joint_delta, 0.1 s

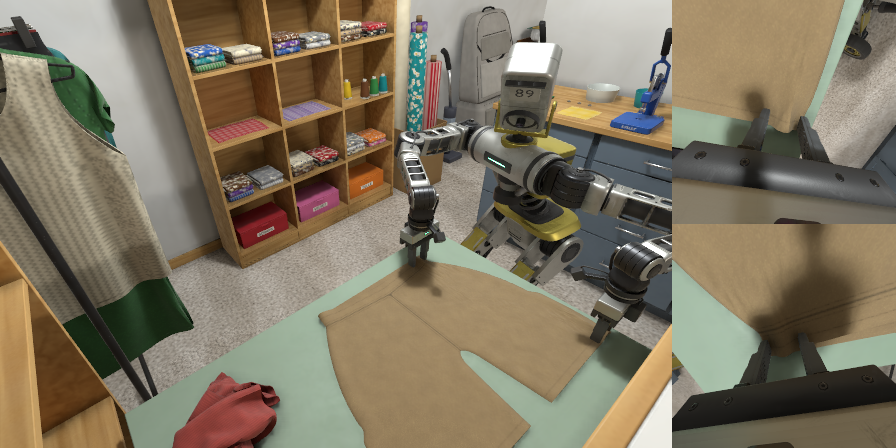R joints 99 -9 -98 61 -77 85 -36, 455 110 795, 0 0 -100, 96 27 0, 39. L joints 95 117 -88 118 -89 96 -73, 220 509 794, 1 0 -100, -96 -27 -1, 39. Torso joints 224. Base. Camera 946 822 1523, -27 -78 -57, -93 37 -7

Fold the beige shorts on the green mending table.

R497497498494501502497503 L498499496498500498499499 B500500500
